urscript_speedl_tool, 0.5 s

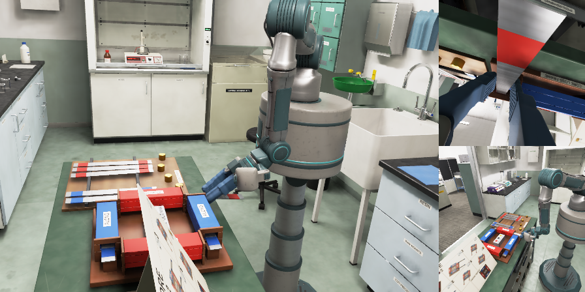R 3 555 1045, -77 60 -22, 27 0 -96, 29. Base. Camera 1492, 2 35 94, 100 -6 0

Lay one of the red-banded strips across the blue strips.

speedl(in_tool([-0.002, 0.001, 0.001, 0.00, 0.01, 0.00]), a=5)
rq_move(130)
set_base([0.000, 0.000, 0.000])
